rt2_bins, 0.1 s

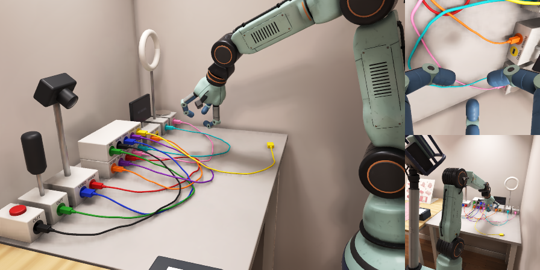R 495 -147 117, 43 -27 -86, 72 -47 50, 42, tips 0 -31 132, 24 14 133, -24 14 133. Base. Camera 149 843 446, 30 -89 -35, -95 -32 -2

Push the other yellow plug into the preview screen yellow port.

0 117 122 127 128 129 117 194 128 128 128 128 128 128 128 128 128 128 128 128
